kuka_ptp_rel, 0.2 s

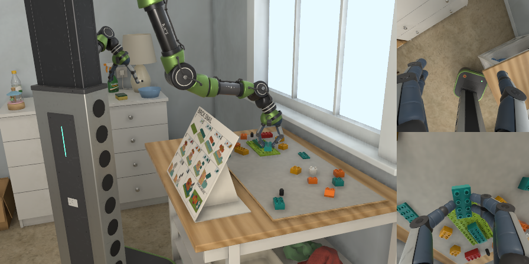R joints 42 10 70 -23 -52 -138, 414 -563 76, -3 9 -100, -26 96 9, 25, tips 0 -21 144, 12 21 146, -12 21 146. L joints 8 -2 122 37 -104 103, 475 221 306, 19 10 -98, 19 -98 -6, 126, tips 0 75 145, 12 -74 147, -12 -74 147. Torso joints 782. Base. Camera -1102 -1009 634, 85 44 -30, 45 -89 -4

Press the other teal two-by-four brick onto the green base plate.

R: PTP_REL {A1 -3.35, A2 2.99, A3 -4.82, A4 4.73, A5 3.94, A6 -9.49}
R: GRIP(10.4)
L: PTP_REL {A1 0.00, A2 -0.04, A3 0.07, A4 0.00, A5 -0.01, A6 0.01}
